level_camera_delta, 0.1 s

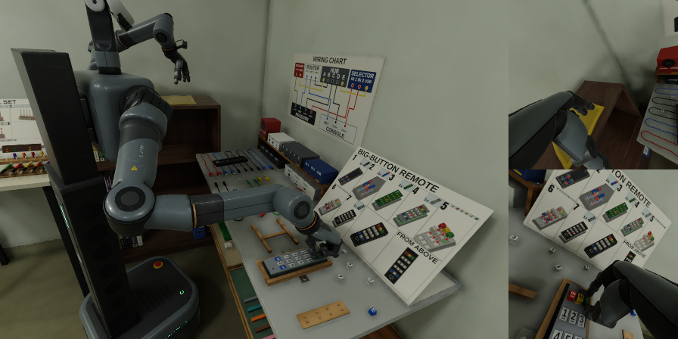R 220 509 511, 4 100 2, 98 -4 17, 6, tips 16 31 124, 25 62 125, 6 44 75, -13 40 67. L -342 145 1224, 0 100 0, -15 0 -99, 96, tips 17 13 122, 29 -106 123, 6 -107 125, -18 -107 121. Camera 555, 3 44 90, 100 -6 0

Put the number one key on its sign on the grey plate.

R499494501500500500501t501500500i500500500m500500499r500500499 L500500500
